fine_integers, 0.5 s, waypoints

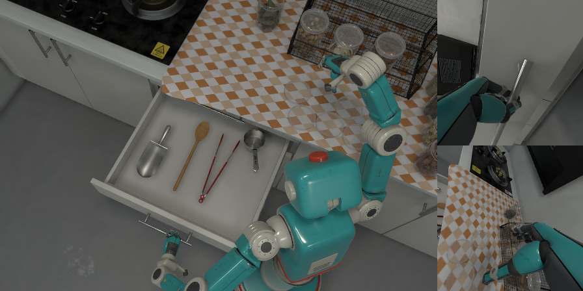R 367 -127 552, 0 0 -100, 100 0 0, 63, tips 10 -8 81, 14 69 82, 3 70 83, -8 70 80, -19 69 68. L 219 367 29, 56 -8 -83, -62 63 -47, 0, tips 11 -28 81, 14 -36 83, 6 -36 83, -8 -41 81, -18 -34 72. Camera -41 340 1417, 35 -15 -92, -35 -94 2
36653,-12744,55156,-22209,-22215,51,6340,982,-761,8133,1394,6941,8211,259,6984,8273,-829,7005,8029,-1858,6863,6762,21916,36681,2871,-10984,23651,-4312,0,1120,-2757,8054,1404,-3588,8339,610,-3588,8314,-831,-4127,8079,-1766,-3370,7166

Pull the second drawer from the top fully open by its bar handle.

36648,-12673,55157,-22209,-22218,45,6340,982,-761,8133,1394,6941,8211,259,6984,8273,-830,7005,8029,-1858,6863,6762,21641,36885,3087,-11134,23563,-4268,0,1572,-5548,5986,1209,-1353,7103,327,-2575,7709,-779,-3563,7895,-1762,-3375,7166
